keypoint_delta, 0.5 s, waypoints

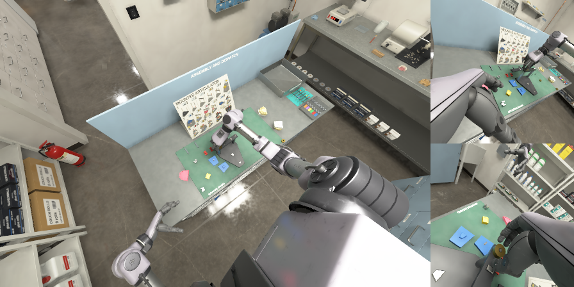R 29 818 345, -3 100 -2, -73 -4 -68, 34, tips 15 23 125, 23 72 125, 5 72 125, -11 40 66, -27 38 59. L -165 718 -37, 82 55 16, 32 -21 -92, 96, tips 15 12 123, 26 -105 124, 5 -106 125, -16 -106 122, -40 -102 103. Base. Head -48 66. Camera 962, 0 91 41, 100 0 0

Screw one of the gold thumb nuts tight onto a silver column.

R501500501495501493508501501t500504500i500496500m500495500r500500500l500500500 L500500500501501500501501500i500500500m500500500 B500500500
